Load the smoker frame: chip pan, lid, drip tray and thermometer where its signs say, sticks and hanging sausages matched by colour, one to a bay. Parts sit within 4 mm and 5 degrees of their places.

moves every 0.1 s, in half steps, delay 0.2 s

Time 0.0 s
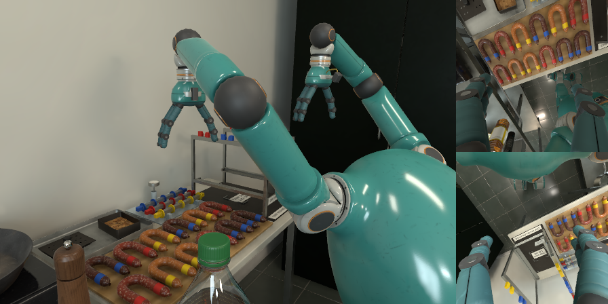C513 R570527498500600500415500447126t500425646i512574647m488574647e623505536 L477538454500600499586500552126t500575645i512426647m488426647e506509392

hold
R500496500 L500496500e493502498
R501484498e503484497 L502484499e482502497
R501470498e504468493 L501470498e476492497
R501456498502500501500e503458491 L501456498e479480498
R501446498e502452487 L501446498502500501500e485468500
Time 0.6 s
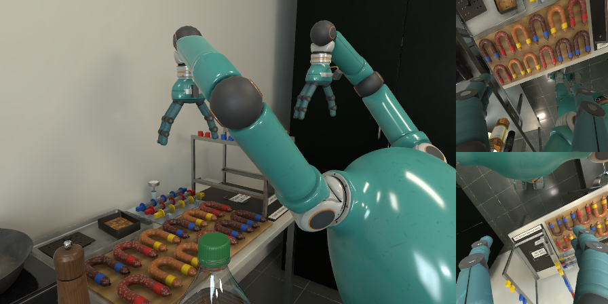C513 R570524498500600500415500447126t500425646i512574647m488574647e624503536 L477536454500600500586500552126t500575645i512426647m488426647e505510392

R501448498e503454489 L501448498e492464500
R501456498e503456491 L502454499e496460499
R501454498e507454490 L500454500e499456498
R502456499e508456491 L499456498e503454497
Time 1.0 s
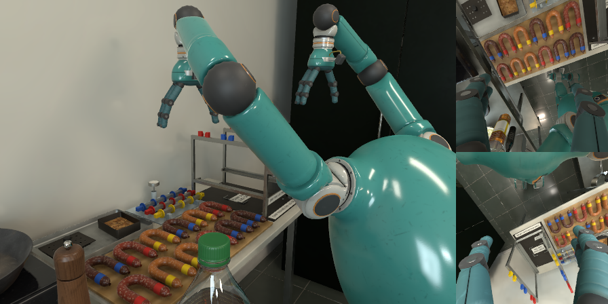C513 R571513497499600501415500447126t500425646i512574647m488574647e625493533 L478524453499600501586500552126t500575645i512426647m488426647e501503392

R502458499e506458492 L501458498e505454494
R502460499502500501500e506458492 L502460499e507452494
R500460500e507458490 L500460500e508448493
R500462500500500500500e507460490 L498462501e511446495
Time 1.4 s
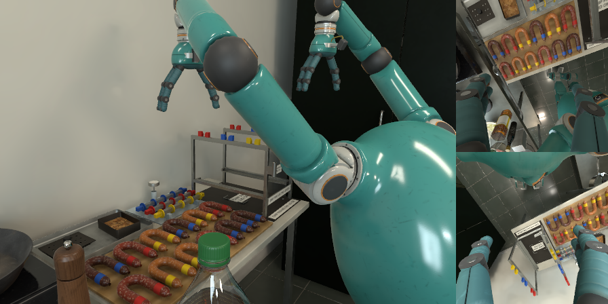C513 R571503497499600501415500447126t500425646i512574647m488574647e626484531 L478514453499600501586500552126t500575645i512426647m488426647e502493391

R499464502e507462490 L498464501e515444495
R497474505498500499500e510466491 L497474503e516444497
R494490508e509478495 L496490507498500501500e511456501
R494502508498500499500 L496502507498500499500e502480506
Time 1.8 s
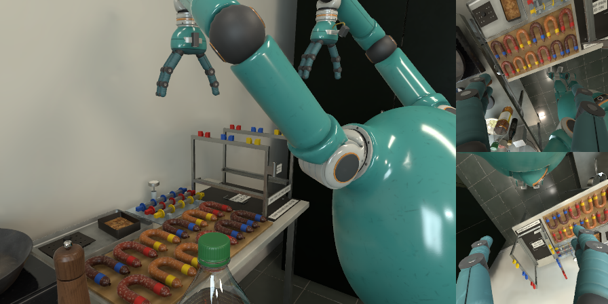C513 R571495497499600502415500447126t500425646i512574647m488574647e628474528 L478506453500600501586500552126t500575645i512426647m488426647e504481391

R496506507 L497506505
R499502502
hold
hold
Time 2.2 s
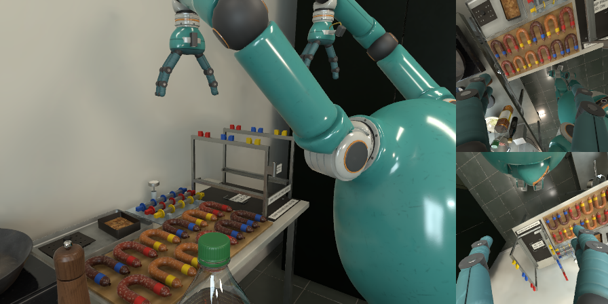C513 R570495499501600500415500447126t500425646i512574647m488574647e628473529 L477507455501600499586500552126t500575645i512426647m488426647e506476392

B503501501
B513504503
B528508506
B542511509
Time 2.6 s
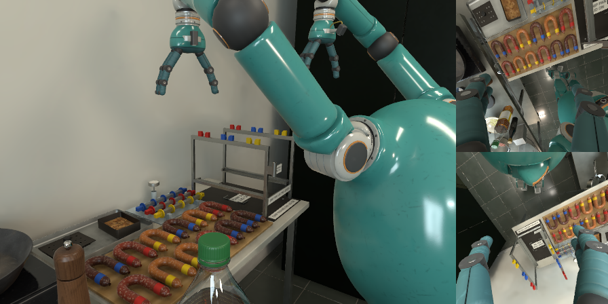C513 R570495498500600500415500447126t500425646i512574647m488574647e628472529 L477506454500600500586500552126t500575645i512426647m488426647e505476391

B548513510
B546513510
B535510508
B520506504
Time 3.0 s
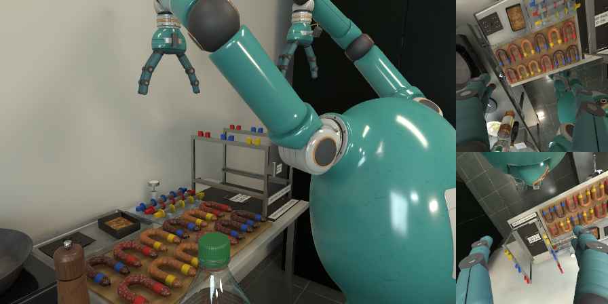C513 R553495511500600500417500445126t500425646i512574647m488574647e614472540 L462507464501600499584500554126t500575645i512426647m488426647e494476400

hold
hold
hold
hold
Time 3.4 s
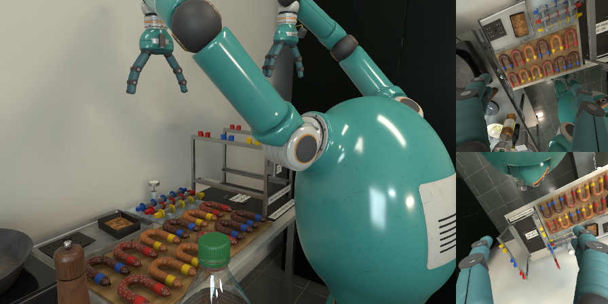C513 R547495515500600500417500444126t500425646i512574647m488574647e604472547 L456506468501600499584500555126t500575645i512426647m488426647e487476405

hold
hold
hold
hold
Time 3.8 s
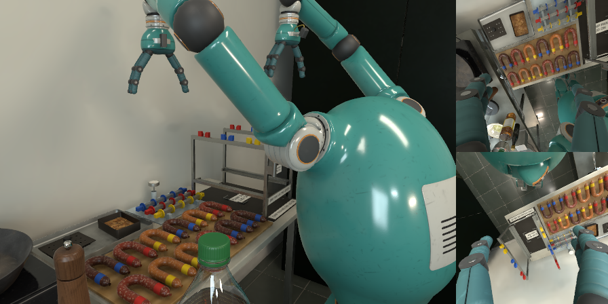C513 R547495515500600500417500444126t500425646i512574647m488574647e605472547 L456506467500600499584500555126t500575645i512426647m488426647e487476405

hold
L498500500
E491497
E468489
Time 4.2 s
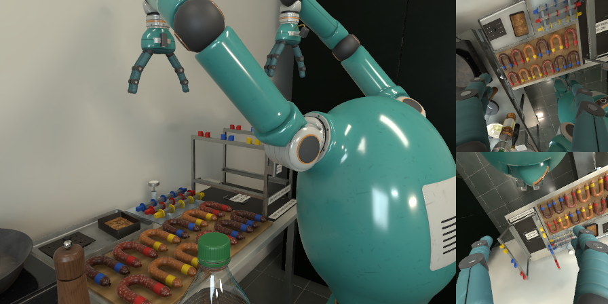C513 R547495514500600500417500444126t500425646i512574647m488574647e605472547 L456506467500600500584500555126t500575645i512426647m488426647e487476405

L502500499 E436478
E408469
E397465
E406468
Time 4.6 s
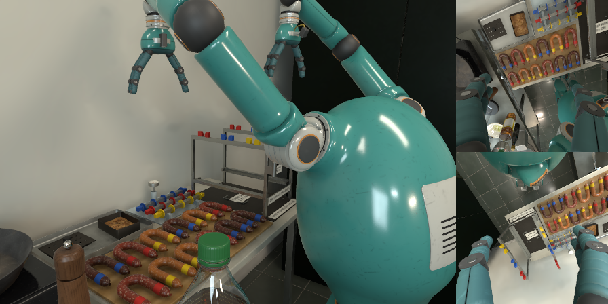C513 R547495514500600500417500444126t500425646i512574647m488574647e605472547 L456506467500600500584500555126t500575645i512426647m488426647e487476405

E434478
hold
hold
hold
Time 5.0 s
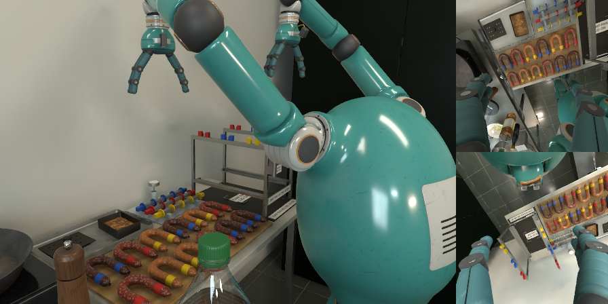C513 R547495514500600500417500444126t500425646i512574647m488574647e605472547 L456506467500600500584500555126t500575645i512426647m488426647e487476405

hold
hold
hold
R512506508e521496506 L498514496t500498500i500502500m500502500
R526514522e540492513 L495532490500498500500t500490500i500510500m500510500
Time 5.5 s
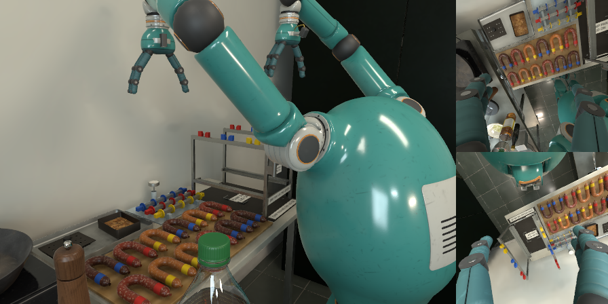C513 R547495514500600500417500444126t500425646i512574647m488574647e605472547 L456506467500600500584500555126t500575645i512426647m488426647e487476405

R548522540e571492523 L494558480501496501500t500488500i500512500m500512500
R565530550e585504536 L491580475503496503500t500489500i500511500m500511500e466560449
R571534553e585520541 L491588475503496503500t500498501i500501501m500501501e474556448
R568538556e576530542 L489588476501496501500t500487502i500510502m500510502e490538458
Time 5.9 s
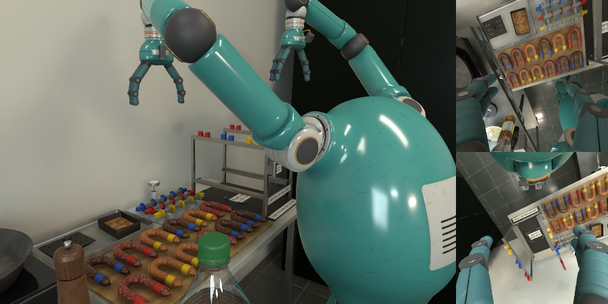C513 R555498521500600500417500444126t500425646i512574647m488574647e613471550 L455515464499600500582500557111t500565646i512437647m488437647e484481400

R570534557 L488588478501494501500t500501499i500502499m500502499e514510461
R577538561 L487596476503494503500t500500499i500501499m500501499e529494467
R583540564 L484600476503494503500t500501499i500499499m500499499e526490475
R583540564 L480602478503494503500t500482501i500513501m500513501e517494485
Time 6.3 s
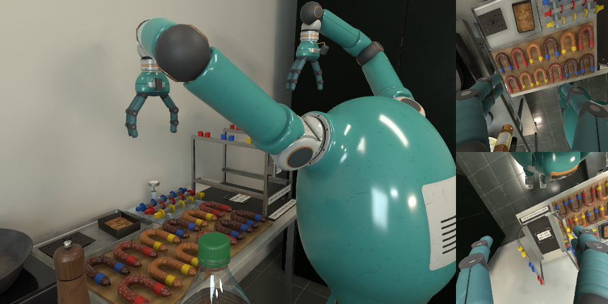C513 R570506533500600500417500444126t500425646i512574647m488574647e632477559 L452535459498600502580500560099t500559647i512443648m488443648e482489390

R580540564 L476602485502492504500t500500499i500499500m500499500
R577540564 L471602492502492504500t500504499i500497499m500497499
R577538564 L466598504504492504500
R575538560 L461596515504492504500
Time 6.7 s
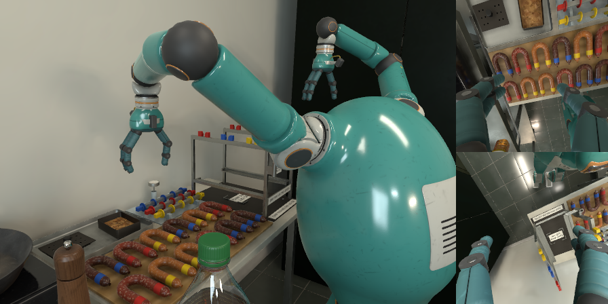C513 R588515547500600500417500444126t500425646i512574647m488574647e652486563 L448558455496600504577501564091t500553647i512446648m488446648e485488387

R562530548 L454588531504492504500
R543520533 L449580545504490504500
R522510518 L445568558503490506500
L444558568503492506500
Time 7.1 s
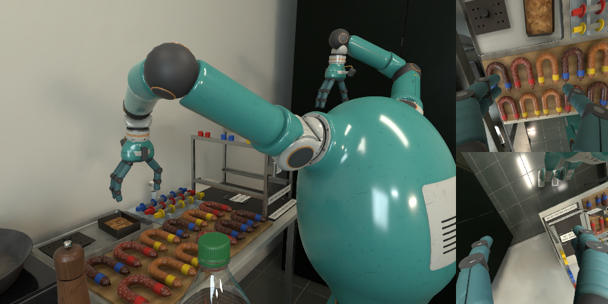C513 R603522559499600500417499444126t500425646i512574647m488574647e670495561 L439578460493600507573500568102t500560646i512441646m488441646e476496391

L443546575504492504500
R499500501 L443536581504492504500
L444528582503492506500
L446524581503494506500
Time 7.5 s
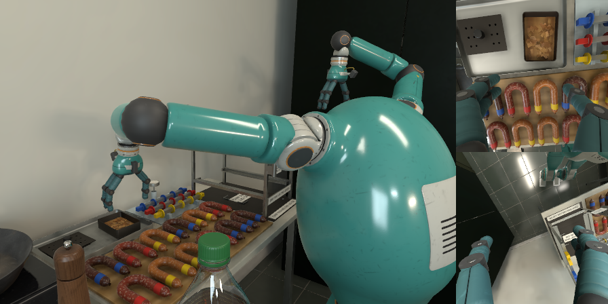C513 R604523560500600500417500444126t500425646i512574647m488574647e672496560 L426589475490599510568500573102t500560646i512441646m488441646e463520400

L457518566502494504500
L472510545
L484502523
L495502509501500501500
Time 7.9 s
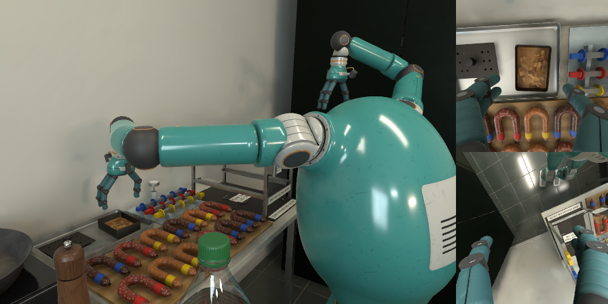C513 R604523561500600500417500444126t500425646i512574647m488574647e672496560 L416594491488599511564500577102t500560646i512441646m488441646e457536417

hold
hold
hold
hold
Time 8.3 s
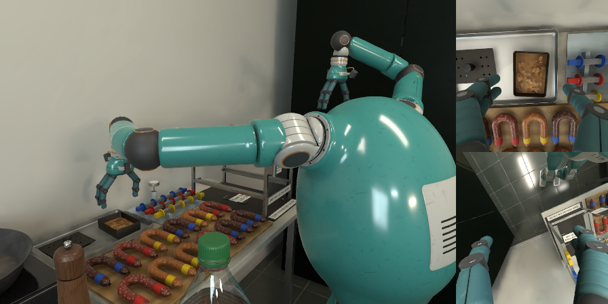C513 R604523561500600500417500444126t500425646i512574647m488574647e672496560 L414595492487599511564500577102t500560646i512441646m488441646e456538420

Le499482501
Le499466501
L500496500e500464500
L499498499e501466499
Le500468503
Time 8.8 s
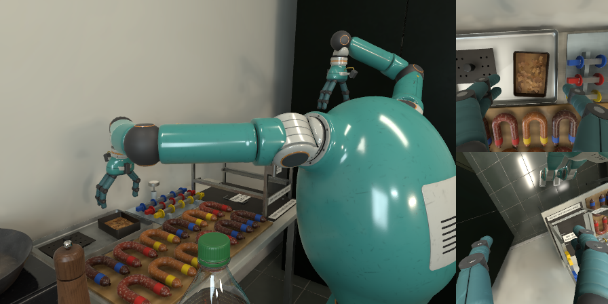C513 R604523561500600500417500444126t500425646i512574647m488574647e672496560 L414595493487599511564500577102t500560646i512441646m488441646e456534420

Re501494496 Le502470504
Le502470504
R501500499 Le503472503
L500502500500500500500e502474507
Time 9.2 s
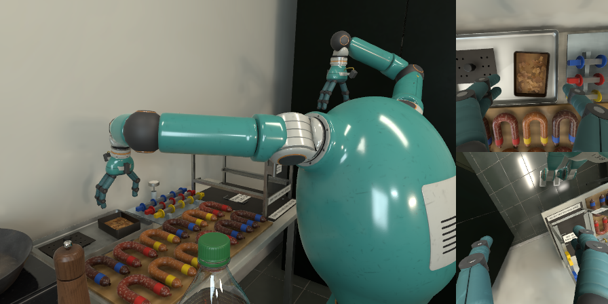C513 R604523561500600500417500444126t500425646i512574647m488574647e672496560 L414595492487599511564500577102t500560646i512441646m488441646e456527421

Le503472506
Le503472508
L500498500e503474508
Le503476508
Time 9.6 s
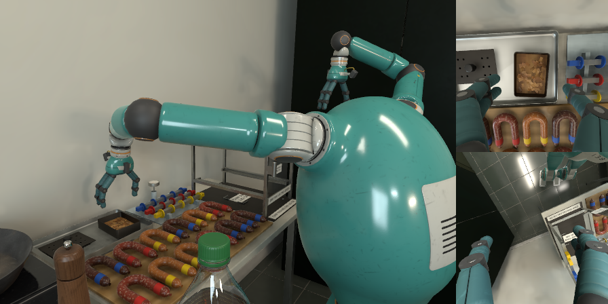C513 R604523561500600500417500444126t500425646i512574647m488574647e673496560 L414595493487599511564500577102t500560646i512441646m488441646e457521422

Le503476511
L499500499e505476510
Le505476510
hold
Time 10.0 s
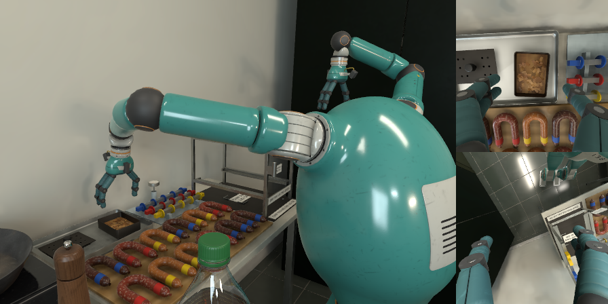C513 R604524561500600500417500444126t500425646i512574647m488574647e673496560 L414595492487599511564500577102t500560646i512441646m488441646e457516424

L501502499499500501500
L500498500
hold
hold
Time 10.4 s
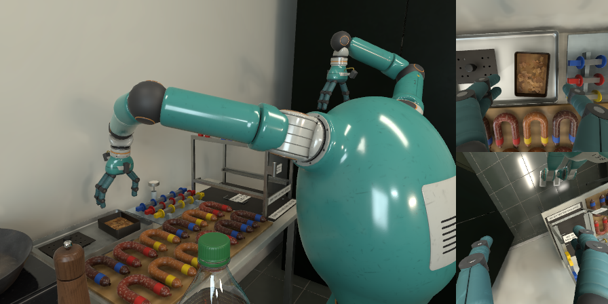C513 R604524561500600500417500444126t500425646i512574647m488574647e673496560 L414595492487599511564500577102t500560646i512441646m488441646e458513425

L499510501
L499522501
L499540501
L497556503500498500500
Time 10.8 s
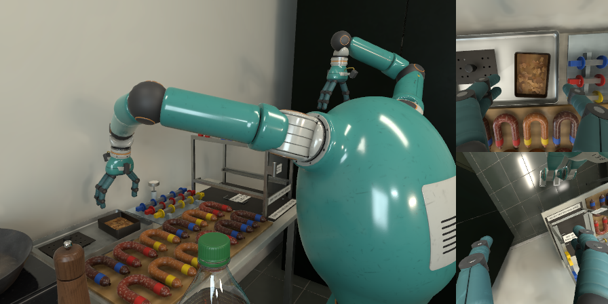C513 R604523561500600500417500444126t500425646i512574647m488574647e673496560 L414596493487598511564500577102t500560646i512441646m488441646e458513426

L496560504
L496554502
L499546501
L500536500
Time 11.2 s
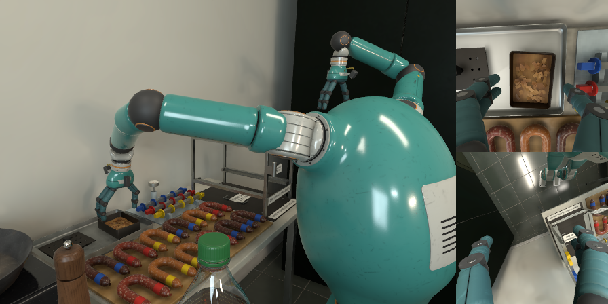C513 R604523561500600500417500444126t500425646i512574647m488574647e673496560 L413607493487599511563500577102t500560646i512441646m488441646e457517429

L500524500
L500514500
L500506500
L500502500
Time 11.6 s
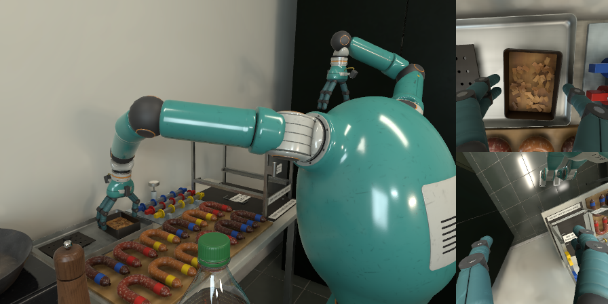C513 R604523561500600500417500444126t500425646i512574647m488574647e673496560 L413614493487599511563500577102t500560646i512441646m488441646e456521431

hold
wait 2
Le502490507
Le503482514
Le503480517
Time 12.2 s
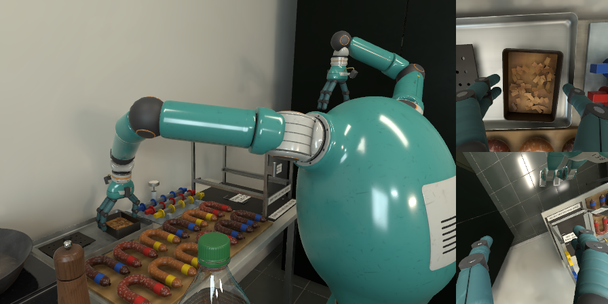C513 R604523561500600500417500444126t500425646i512574647m488574647e673496560 L413615493487599511563500578102t500560646i512441646m488441646e456522431

Le503480517
L500500500e505480515
Le505480518
L500498500
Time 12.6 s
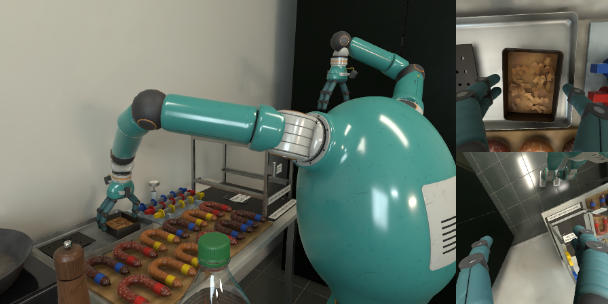C513 R604524561500600500417500444126t500425646i512574647m488574647e673496560 L413615493487599511563500578102t500560646i512441646m488441646e457518435

hold
hold
Lt500498500i500501500m500501500
Lt500493500i500506500m500506500
hold
